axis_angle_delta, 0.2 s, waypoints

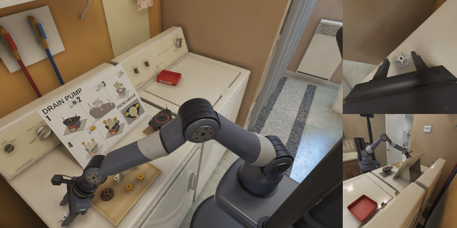R 487 595 52, 27 62 -74, 92 -39 1, 62. Camera 42 553 757, 49 -54 -69, -75 -67 0

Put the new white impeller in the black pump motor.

position: 0.5 0.9 -1.8; rotation: 0.25 -0.30 -0.92 1.1; gripper: 5.9
